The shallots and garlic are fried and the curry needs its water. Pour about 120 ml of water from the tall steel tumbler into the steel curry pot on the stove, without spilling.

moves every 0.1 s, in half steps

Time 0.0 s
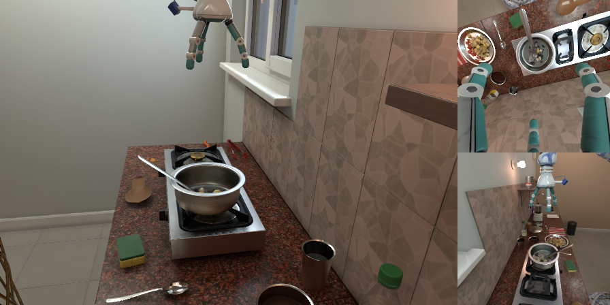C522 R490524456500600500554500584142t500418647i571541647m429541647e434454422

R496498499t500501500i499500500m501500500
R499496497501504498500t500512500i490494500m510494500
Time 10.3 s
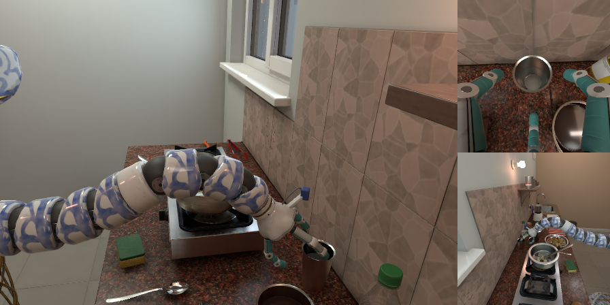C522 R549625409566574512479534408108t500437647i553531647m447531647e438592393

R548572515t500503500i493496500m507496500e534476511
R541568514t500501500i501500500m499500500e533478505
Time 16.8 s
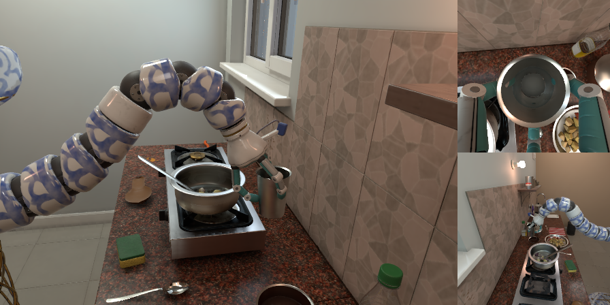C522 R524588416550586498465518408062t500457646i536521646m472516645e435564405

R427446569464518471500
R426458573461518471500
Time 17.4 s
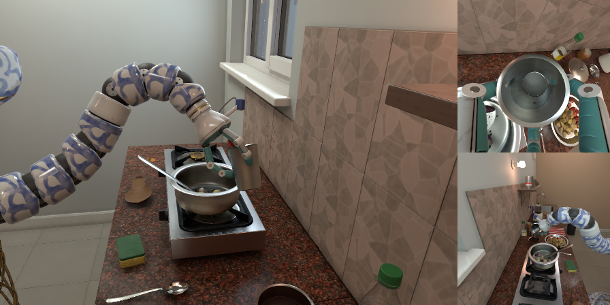C522 R509581432565568467455499410062t500456646i536521646m472516645e416576441

R421516584458506476500
R432522568463504480500
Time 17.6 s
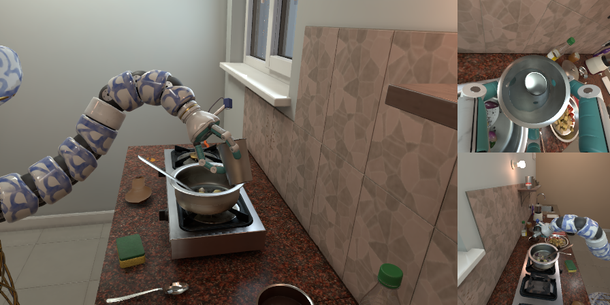C522 R503582439568560458454491412061t500458646i534523646m472516645e408583451

R454518543471502483500
R475508522474500485500
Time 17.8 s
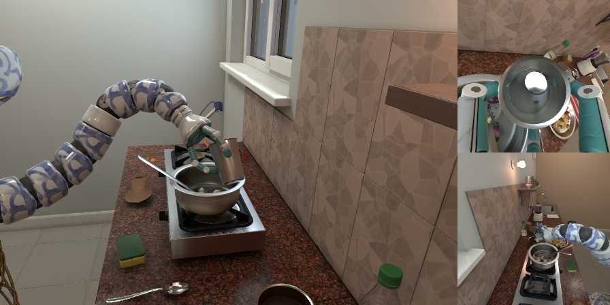C522 R499584443571553453453486413061t500458646i533524646m472516645e402589457

R488508507477500487500
R494508501477500487500
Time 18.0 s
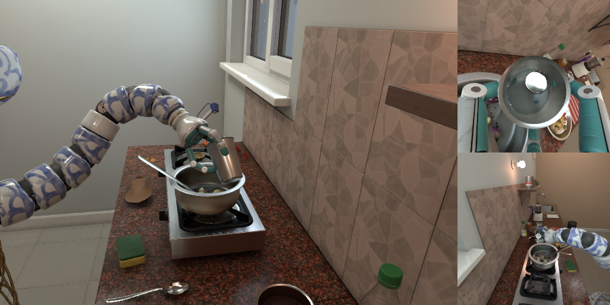C522 R498585444572547450452482414061t500458646i533524646m472516645e400593459

R497508501479500488500
R497506501479500488500
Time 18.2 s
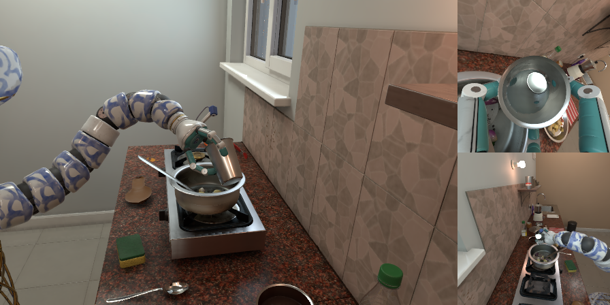C522 R498585444574542447451478415061t500458646i533524646m472516645e399597460

R497504501479500488500
R496506502479500488500
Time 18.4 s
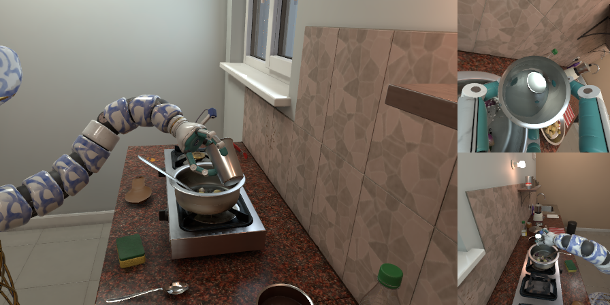C522 R498586444575537445451475417061t500458646i533524646m472516645e398600460

R496508502479500488500
R496510502479500488500
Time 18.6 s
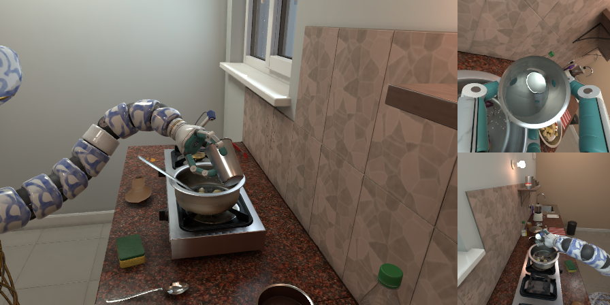C522 R498586444576532443450472418061t500458646i533524646m472516645e397603461

R497510501479500488500
R494510501479500488500
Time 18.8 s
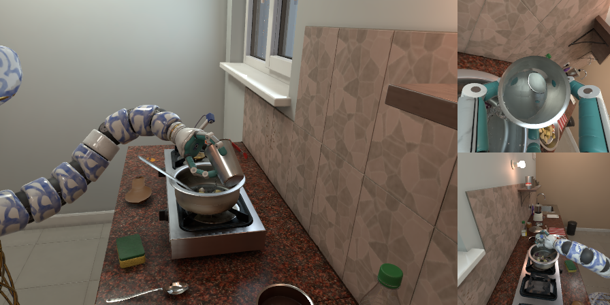C522 R498587445576527442449470419061t500458646i533524646m472516645e396607461

R494510501479500488500
R496508502479500488500
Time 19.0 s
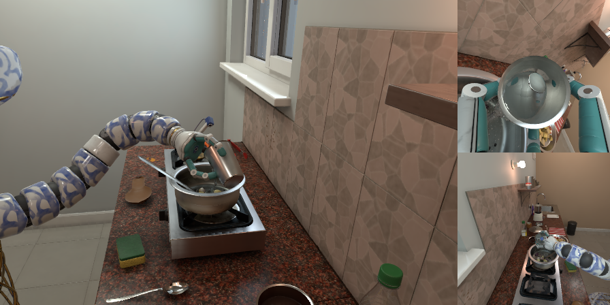C522 R498588444577520440448466422061t500458646i533524646m472516645e395611461

R497508505479500488500
R496508502479500488500
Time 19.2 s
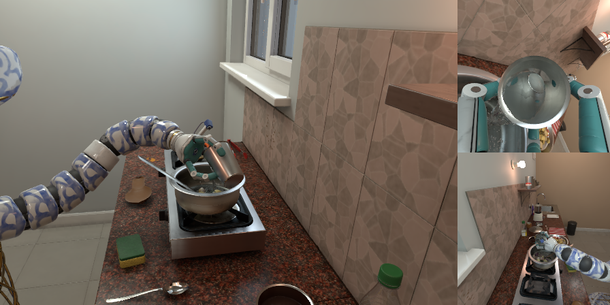C522 R498589445578515439447463424061t500458646i533524646m472516645e394614461

R494508501482500490500
R494506501487500494500
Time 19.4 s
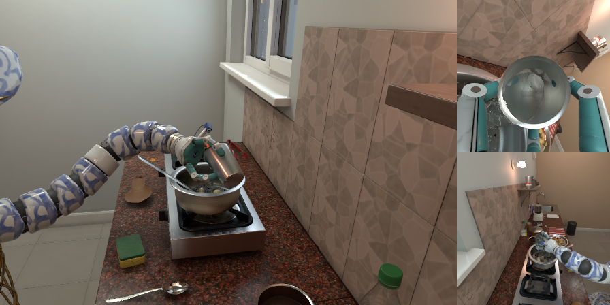C522 R498589445578509438446460426061t500458646i533524646m472516645e393617461

R496504502493500496500
R497500501
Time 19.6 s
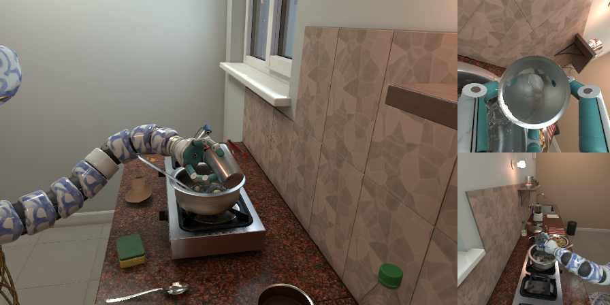C522 R497590445578507438446459427061t500458646i533524646m472516645e393619461

hold
hold
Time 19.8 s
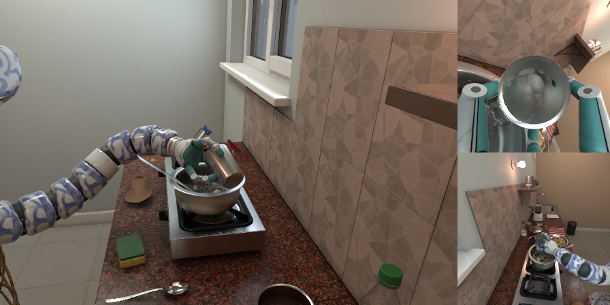C522 R497590445578506438445459427061t500458646i533524646m472516645e393619460

hold
hold
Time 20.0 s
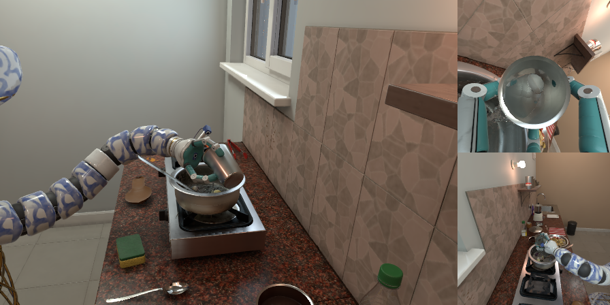C522 R497590445578506438445459427061t500458646i533524646m472516645e393619460

hold
R498496499502500501500
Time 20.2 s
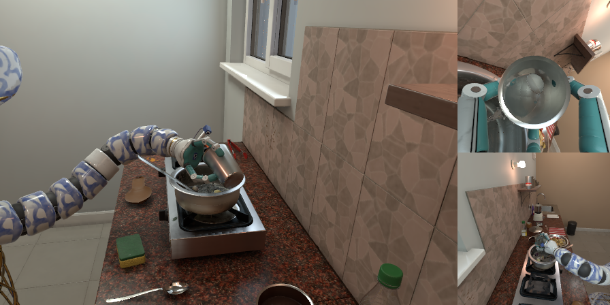C522 R497590445578506438445459427061t500458646i533524646m472516645e393619460

R499492497508500503500
R501488496516500508500
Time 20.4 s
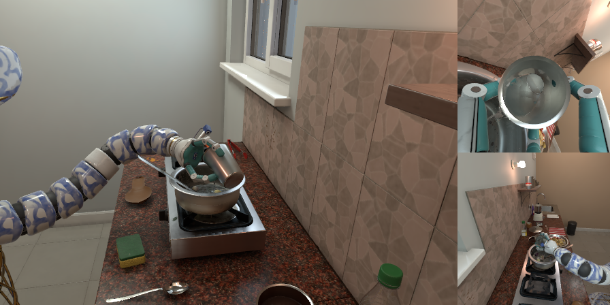C522 R497590445578507438446459427061t500458646i533524646m472516645e393619461

R500482493525500512500
R500478493532500517500
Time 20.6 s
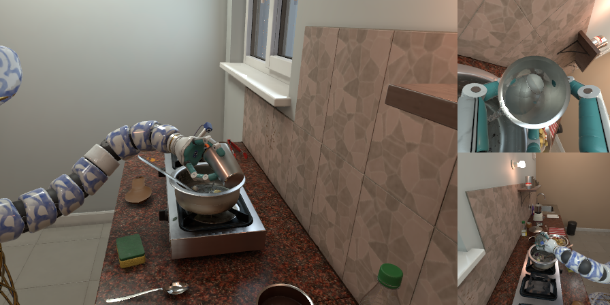C522 R498589445578513439447462424061t500458646i533524646m472516645e394615461

R499476494537500520500
R501474496539500521500
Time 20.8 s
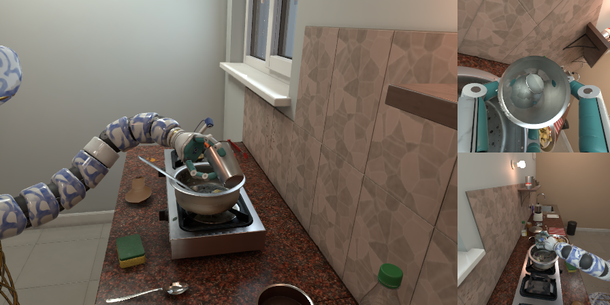C522 R498588444577522440448467421061t500458646i533524646m472516645e395610461

R498476499539500521500
R498480496539500521500
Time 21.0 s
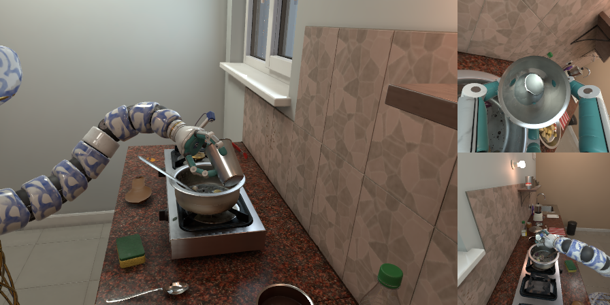C522 R498586444575533443450473418061t500458646i533524646m472516645e397602461

R498480499539500521500
R497482501535500519500
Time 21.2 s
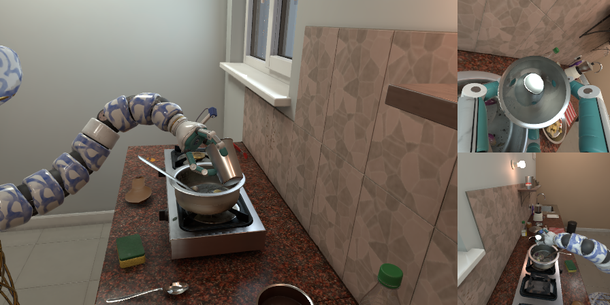C522 R498586444573543447451479415061t500458646i533524646m472516645e399596460

hold
hold
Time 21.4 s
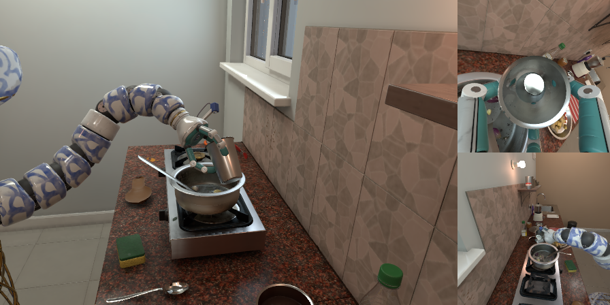C522 R498584444571550451452484414061t500458646i533524646m472516645e401591459

hold
hold
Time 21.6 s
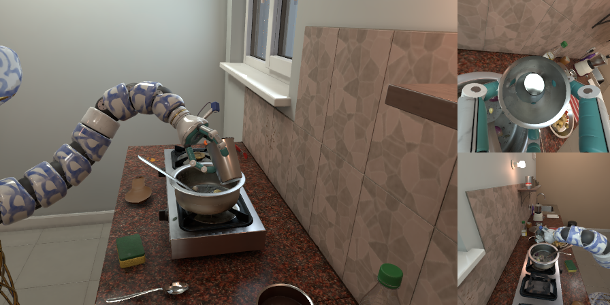C522 R498584444571552452452485413061t500458646i533524646m472516645e401590458

hold
hold
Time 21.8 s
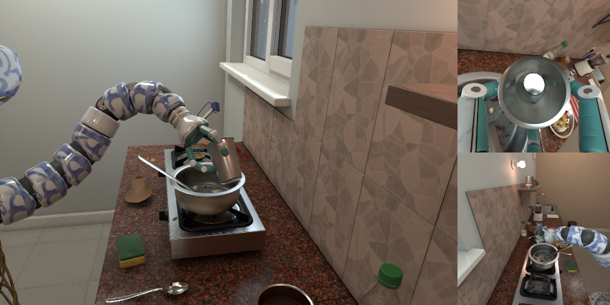C522 R498584444571552452452485413061t500458646i533524646m472516645e401590458

hold
hold
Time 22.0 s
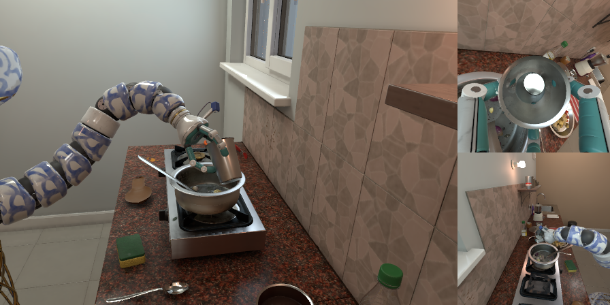C522 R498584444571552452452485413061t500458646i533524646m472516645e401590458

hold
hold
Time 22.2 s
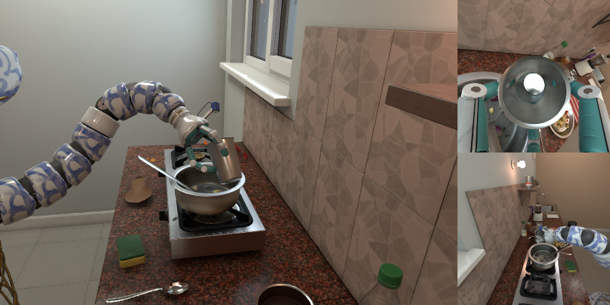C522 R498584444571552452452485413061t500458646i533524646m472516645e401590458

hold
hold
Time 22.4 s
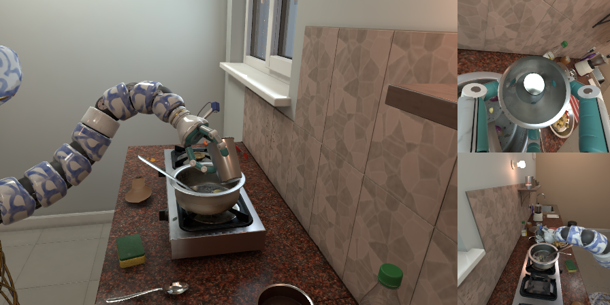C522 R498584444571552452452485413061t500458646i533524646m472516645e401590458

hold
hold
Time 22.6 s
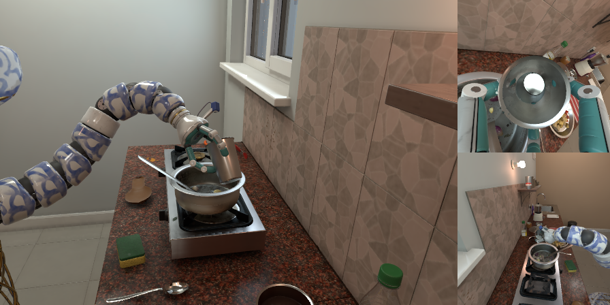C522 R498584445571552452452485413061t500458646i533524646m472516645e401590458

hold
hold
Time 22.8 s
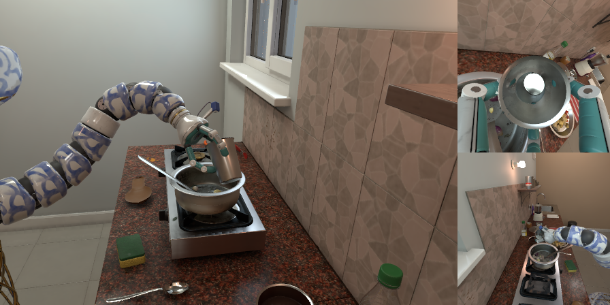C522 R498584445571552452452485413061t500458646i533524646m472516645e401590458

hold
hold
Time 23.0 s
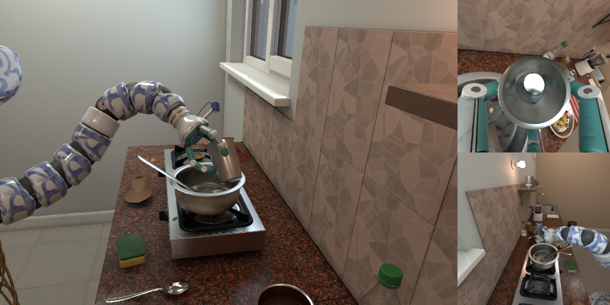C522 R498584445571552452452485413061t500458646i533524646m472516645e401590458

hold
hold
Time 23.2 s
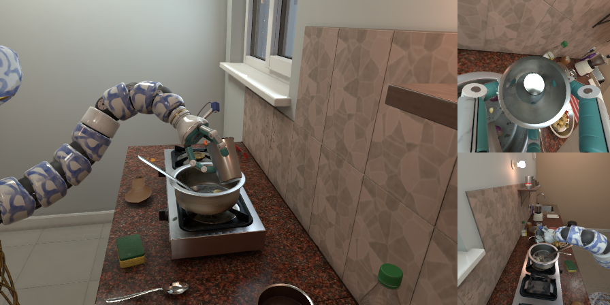C522 R498584445571552452452485413061t500458646i533524646m472516645e401590458

hold
hold
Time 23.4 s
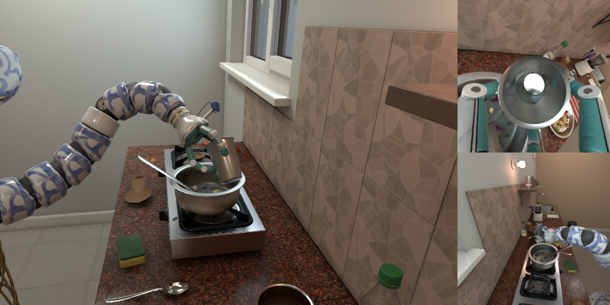C522 R498584445571552452452485413061t500458646i533524646m472516645e401590458

hold
hold
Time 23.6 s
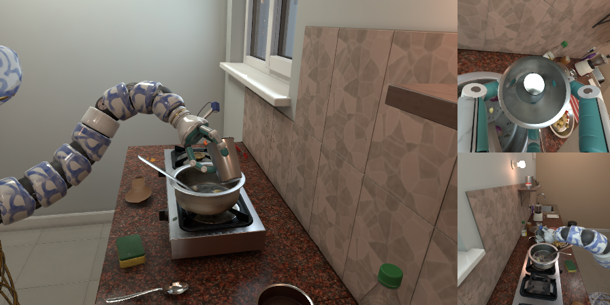C522 R498584445571552452452485413061t500458646i533524646m472516645e401590458

hold
hold
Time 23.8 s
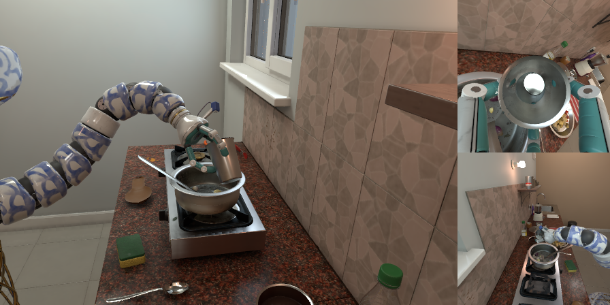C522 R498584445571552452452485413061t500458646i533524646m472516645e401590458

hold
hold
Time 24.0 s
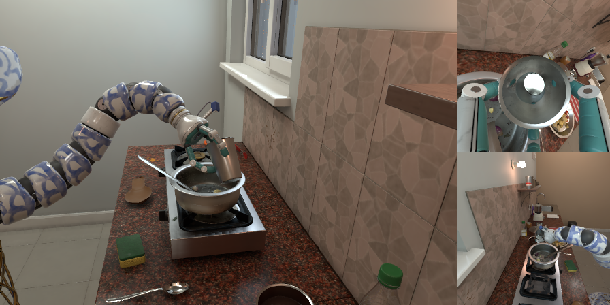C522 R498584445571552452452485413061t500458646i533524646m472516645e401590458

hold
hold
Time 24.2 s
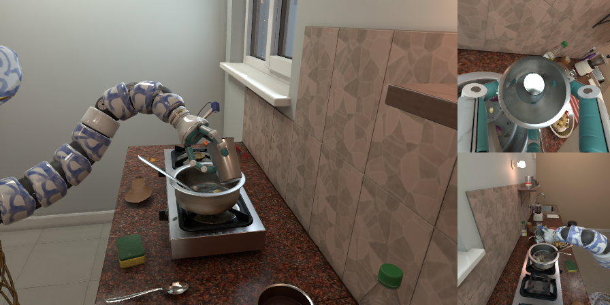C522 R498584445571552452452485413061t500458646i533524646m472516645e401590458

hold
hold
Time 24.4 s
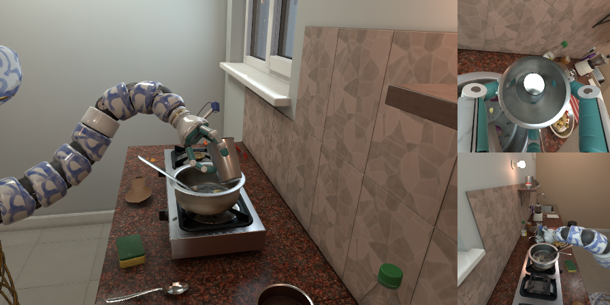C522 R498584445571552452452485413061t500458646i533524646m472516645e401590458

hold
hold
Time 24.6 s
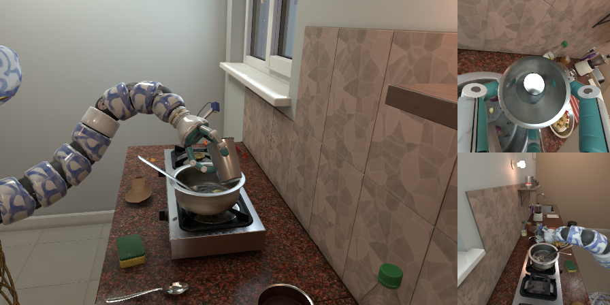C522 R498584445571552452452485413061t500458646i533524646m472516645e401590458

hold
hold
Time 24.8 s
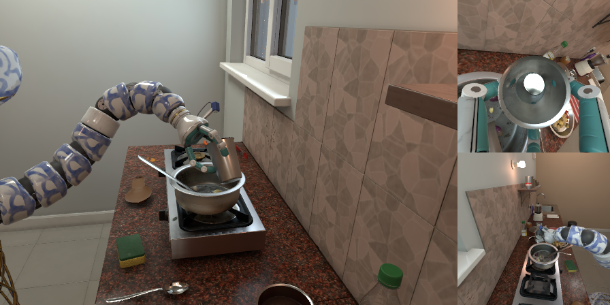C522 R498584445571552452452485413061t500458646i533524646m472516645e401590458

hold
hold
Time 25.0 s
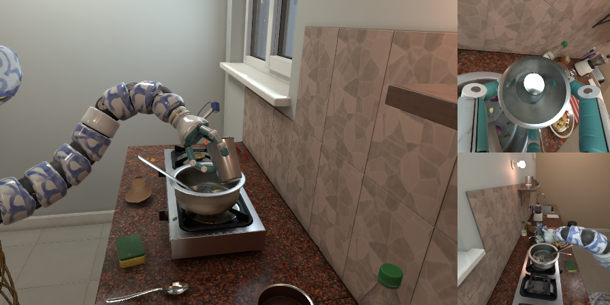C522 R498584445571552452452485413061t500458646i533524646m472516645e401590458

R504492493503500502500
R516488484508500503500
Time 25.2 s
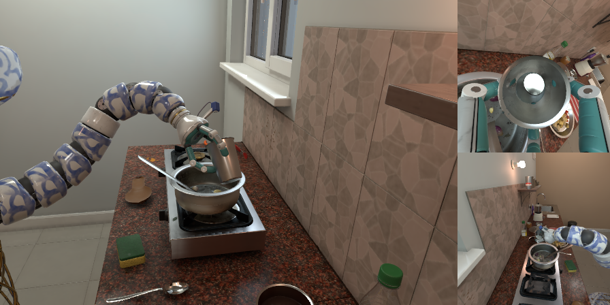C522 R498584444571552452452485413061t500458646i533524646m472516645e402589458

R534480468514498507500
R551474450523498513500
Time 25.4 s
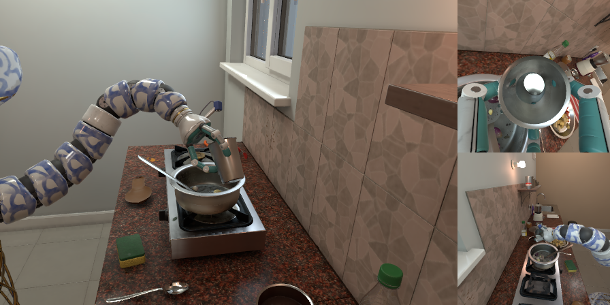C522 R500584443570555454453487413061t500458646i533524646m472516645e404587456

R568474432529496517500
R577478422536494522500
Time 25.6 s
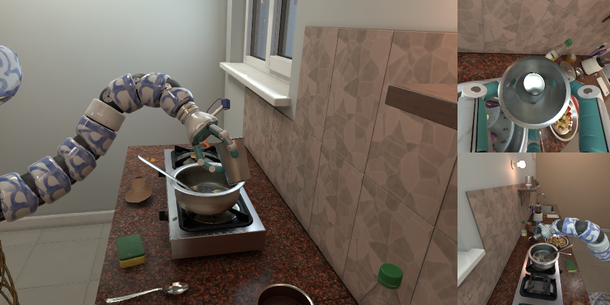C522 R505582438568561458454491412061t500458646i533524646m472516645e410581450

R581490417539490524500
R581500417542488526500
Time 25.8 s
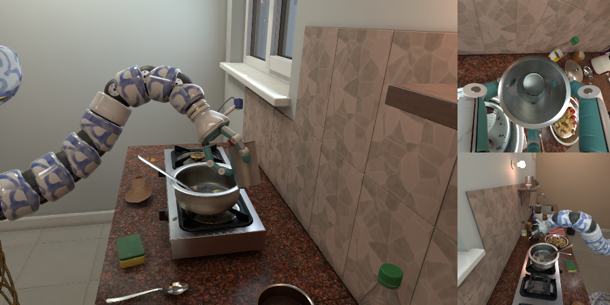C522 R511581432564569466456497410061t500458646i533524646m472516645e417574440

R579512419542486526500
R580528421542484526500
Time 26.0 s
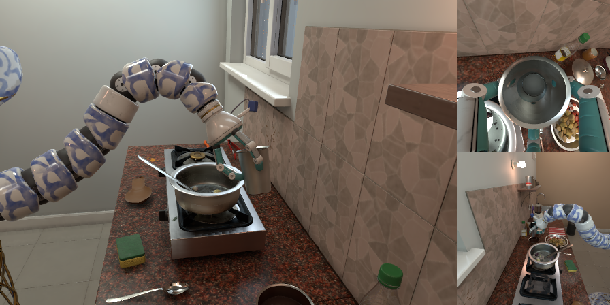C522 R518582426560576476458504409061t500458646i533524646m472516645e425568428

R582546425542482524500
R584564429540480520500
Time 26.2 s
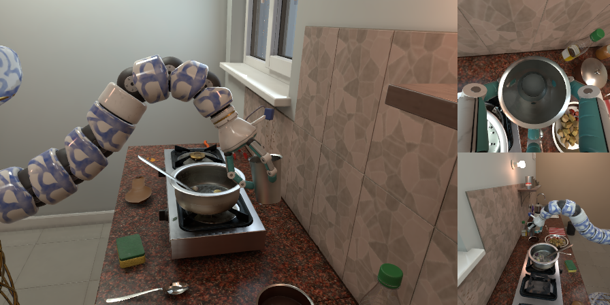C522 R524586421556582487462511408061t500458646i533524646m472516645e432564415

R584582436534480514500
R579598447527482506500
